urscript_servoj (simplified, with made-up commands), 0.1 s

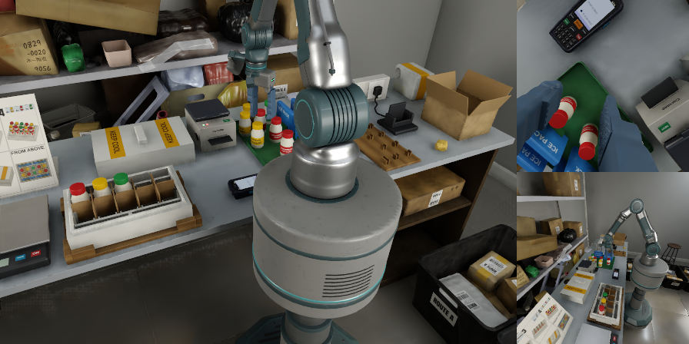R joints -6 27 122 1 31 51, 475 51 202, 0 1 -100, 71 70 0, 48. Torso joints 241. Base. Camera -651 340 790, 79 -21 -58, -25 -97 1
servoj([-0.1083, 0.4681, 2.1305, 0.0166, 0.5444, 0.8880])
rq_move(118)
set_torso([0.241])
set_base([0.000, 0.000, 0.0000])

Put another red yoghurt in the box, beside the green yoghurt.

servoj([0.0033, 0.5060, 2.0866, -0.0042, 0.5480, 0.7945])
set_base([0.000, 0.000, -0.0001])
